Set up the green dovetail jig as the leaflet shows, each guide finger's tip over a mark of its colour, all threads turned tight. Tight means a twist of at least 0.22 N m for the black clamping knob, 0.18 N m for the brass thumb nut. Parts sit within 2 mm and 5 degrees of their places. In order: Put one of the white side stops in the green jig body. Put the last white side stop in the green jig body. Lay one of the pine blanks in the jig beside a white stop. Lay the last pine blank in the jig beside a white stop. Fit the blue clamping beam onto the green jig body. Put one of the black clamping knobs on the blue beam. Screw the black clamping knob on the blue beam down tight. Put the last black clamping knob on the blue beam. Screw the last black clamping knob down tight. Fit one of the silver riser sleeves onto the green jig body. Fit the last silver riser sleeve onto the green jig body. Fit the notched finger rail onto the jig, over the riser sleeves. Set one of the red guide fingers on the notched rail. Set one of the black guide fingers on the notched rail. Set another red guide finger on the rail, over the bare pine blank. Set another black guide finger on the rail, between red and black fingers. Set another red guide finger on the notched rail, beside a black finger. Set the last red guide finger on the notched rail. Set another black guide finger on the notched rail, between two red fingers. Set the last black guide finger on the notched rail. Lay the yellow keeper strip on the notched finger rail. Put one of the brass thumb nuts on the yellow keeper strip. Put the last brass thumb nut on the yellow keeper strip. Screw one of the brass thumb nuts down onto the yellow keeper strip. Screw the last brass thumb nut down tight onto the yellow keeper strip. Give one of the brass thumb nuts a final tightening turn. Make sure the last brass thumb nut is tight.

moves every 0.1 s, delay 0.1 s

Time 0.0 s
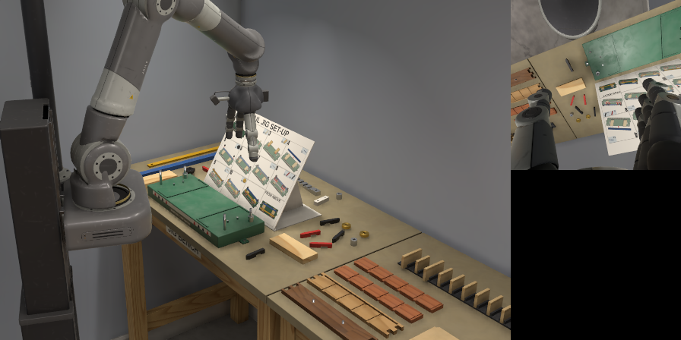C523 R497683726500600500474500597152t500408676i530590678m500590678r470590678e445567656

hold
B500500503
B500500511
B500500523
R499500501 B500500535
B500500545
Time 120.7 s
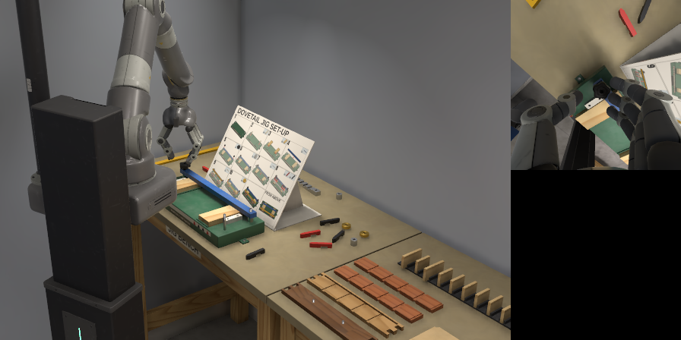C523 R437727809500600500600500494045t500465676i530533678m500533678r470533678e426589739

R498500500 B500500562
B500500566
B500500565
B500500559
B500500550
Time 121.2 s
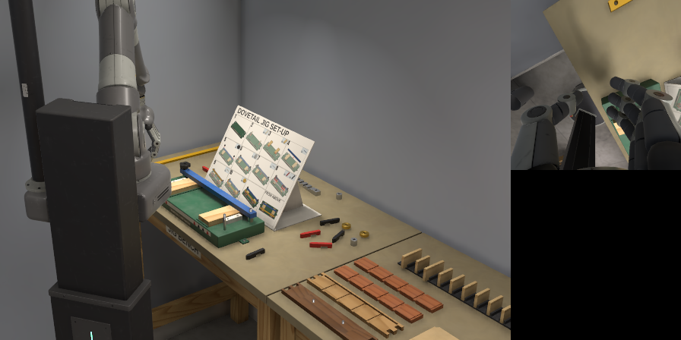C523 R400727810500600499599500517045t500465676i530533678m500533678r470533678e406589739

B500500537
R501499500 B500500520
R502499500 B504500505
R503500501 B515500499
B530500498
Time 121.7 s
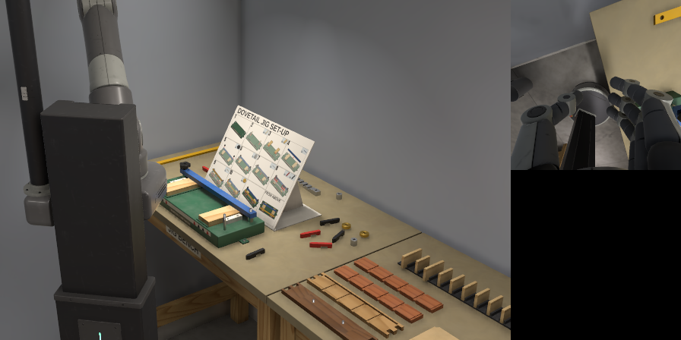C523 R382726808501600500596500529045t500465676i530533678m500533678r470533678e396589738

R500502503 B541500499
B541500499
B532500499
B515500499
hold
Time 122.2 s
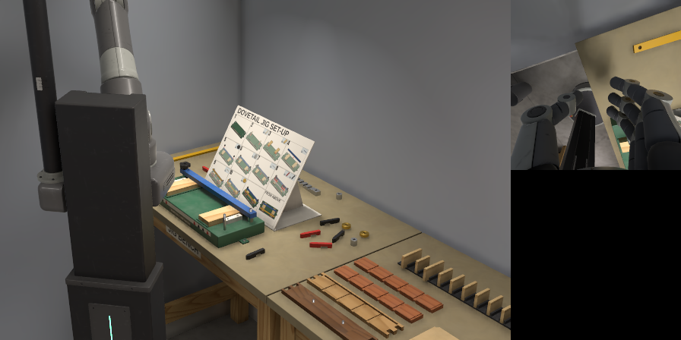C523 R386727828500600499596500528045t500465676i530533678m500533678r470533678e399589757

R499498497501500500500
R500499499
hold
hold
hold
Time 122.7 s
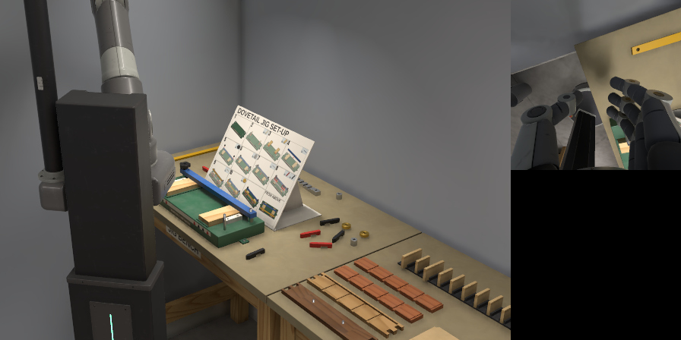C523 R386727828500600500596500528045t500465676i530533678m500533678r470533678e400589757

hold
hold
R511500506500497500500t500499500i500502500m500502500r500502500
R524500512500495500500
R535503518500493500500
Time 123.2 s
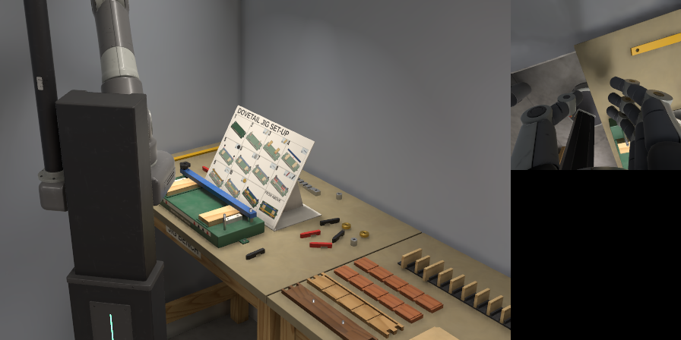C523 R388726829500600500595500530045t500465676i530533678m500533678r470533678e401589758

R542507521500491500500t500499500
R545508523500490500500
R546508524500489500500
R548508522500489500500
R549509520500489500500
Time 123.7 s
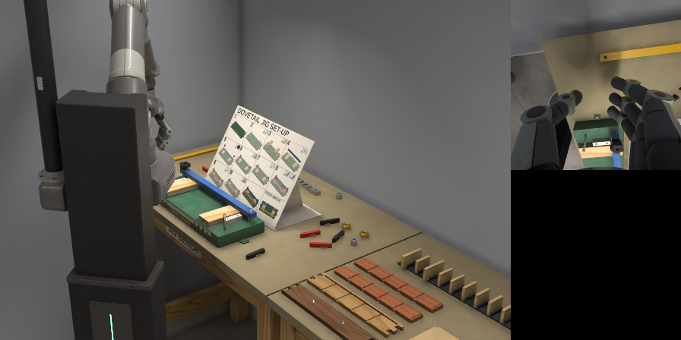C523 R411730841500600500589500546047t500464676i530534678m500534678r470534678e413596766

R550509518501489500500
R550509516501490500500
R551508515501490500500
R551508514500490500500
R551509512500491500500
